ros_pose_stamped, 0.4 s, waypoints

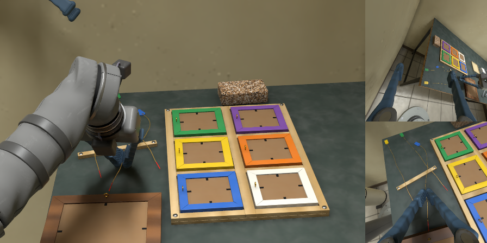R 583 -60 830, 24 52 -82, 91 -42 0, 0. L 568 344 970, 66 -42 -62, -17 -89 42, 124. Camera 426 -956 1413, 25 83 -49, 95 -30 -3
right_pose: {position: {x: 0.5831, y: -0.0596, z: 0.8296}, orientation: {x: -0.803, y: -0.516, z: -0.252, w: 0.162}}
right_gripper: {position: 0.0000}
left_pose: {position: {x: 0.5676, y: 0.3440, z: 0.9704}, orientation: {x: 0.900, y: 0.000, z: 0.369, w: 0.232}}
left_gripper: {position: 0.1240}

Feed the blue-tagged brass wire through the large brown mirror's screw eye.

right_pose: {position: {x: 0.5776, y: -0.0704, z: 0.8290}, orientation: {x: -0.803, y: -0.516, z: -0.251, w: 0.162}}
right_gripper: {position: 0.0001}
left_pose: {position: {x: 0.5675, y: 0.3439, z: 0.9704}, orientation: {x: 0.900, y: 0.000, z: 0.369, w: 0.232}}
